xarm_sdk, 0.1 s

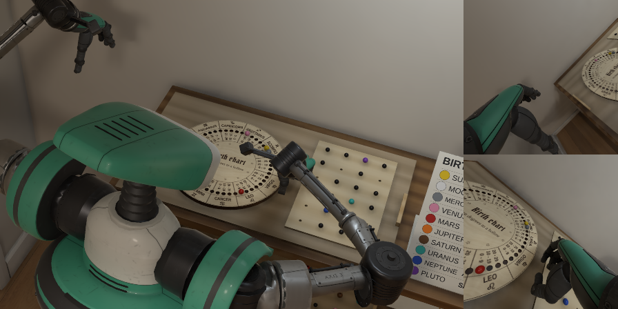R 536 -86 47, 0 1 -100, 98 20 0, 13, tips 17 27 106, 17 66 108, 7 43 74, -10 40 66, -21 39 59. L 431 397 286, 0 1 -100, -100 0 0, 96, tips 15 12 123, 21 -106 124, 4 -106 125, -13 -107 122, -28 -104 102. Base. Camera -614 -561 1414, 61 33 -72, 53 -85 5
right.set_servo_cartesian([535.6, -86.1, 47.0, 179.9, -0.4, 101.7])
right.set_gripper_position(112)
right.move_thumb(17.4, 27.1, 106.3)
right.move_index(17.4, 66.2, 108.2)
right.move_middle(6.7, 43.4, 73.7)
right.move_ring(-9.5, 40.4, 65.9)
right.move_little(-21.4, 39.3, 59.5)
left.set_servo_cartesian([431.4, 397.3, 285.9, 180.0, 0.3, -90.1])
left.set_gripper_position(850)
left.move_thumb(15.1, 12.0, 123.1)
left.move_index(21.1, -105.7, 124.2)
left.move_middle(4.0, -106.2, 125.3)
left.move_ring(-12.5, -106.9, 121.6)
left.move_little(-28.1, -104.4, 102.2)
base.move(0.0, 0.0, 0.0)

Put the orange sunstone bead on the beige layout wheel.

right.set_servo_cartesian([562.7, -122.0, 43.4, 179.9, -0.3, 103.3])
right.set_gripper_position(111)
right.move_index(17.4, 66.2, 108.1)
right.move_middle(6.7, 43.8, 73.2)
right.move_ring(-9.5, 40.4, 66.0)
right.move_little(-21.1, 38.5, 58.9)
left.set_servo_cartesian([431.4, 397.2, 286.3, 180.0, 0.4, -90.1])
base.move(0.1, -0.2, 0.0)
